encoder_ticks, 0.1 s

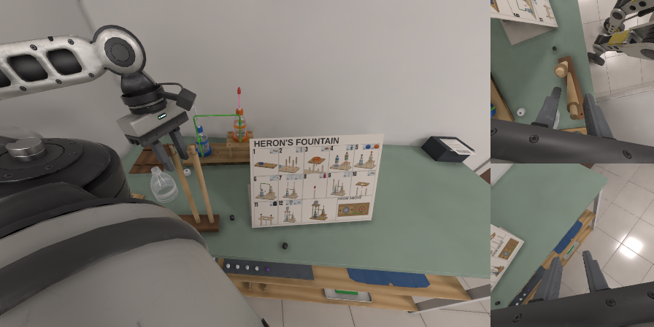R joints 68 77 -42 127 77 -90 45, 430 -319 381, 57 0 -82, 0 -100 0, 31. L joints 78 123 -66 140 114 -89 -55, 194 374 306, 4 -17 -98, -96 -27 1, 34. Torso joints 473. Base. Head 45 43. Camera 98 58 571, 51 51 -69, 71 -71 0
2827,2925,1567,3492,2920,1025,2558,31,2937,3449,1302,3637,3341,1036,1417,34,473,0,0,2048,2560,2542

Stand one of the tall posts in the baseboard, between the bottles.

2827,2925,1567,3492,2920,1025,2558,32,2937,3449,1302,3637,3341,1036,1417,0,473,0,0,2048,2558,2542
